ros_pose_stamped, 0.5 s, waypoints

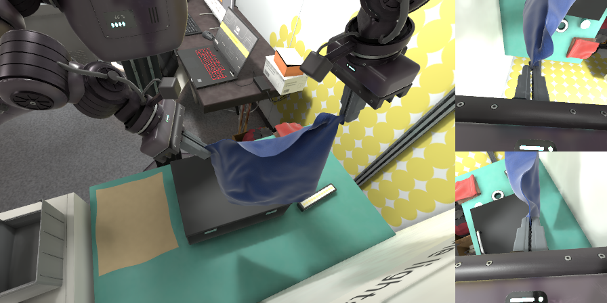R 493 26 472, 32 64 -70, 90 -43 3, 2. L 594 257 587, 7 28 -96, -100 8 -5, 2. Base. Camera 743 -65 848, -50 30 -82, 44 90 6
right_pose: {position: {x: 0.4926, y: 0.0261, z: 0.4723}, orientation: {x: -0.775, y: -0.498, z: -0.336, w: 0.198}}
right_gripper: {position: 0.0019}
left_pose: {position: {x: 0.5943, y: 0.2573, z: 0.5872}, orientation: {x: -0.672, y: 0.726, z: 0.081, w: 0.123}}
left_gripper: {position: 0.0022}
base: {forward: 0.0000, left: 0.0000, turn_left: 0.000}

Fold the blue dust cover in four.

right_pose: {position: {x: 0.5372, y: 0.0116, z: 0.4909}, orientation: {x: -0.760, y: -0.591, z: -0.220, w: 0.158}}
right_gripper: {position: 0.0004}
left_pose: {position: {x: 0.6152, y: 0.2827, z: 0.5531}, orientation: {x: -0.666, y: 0.729, z: 0.089, w: 0.133}}
left_gripper: {position: 0.0000}
base: {forward: 0.0001, left: -0.0002, turn_left: 0.000}
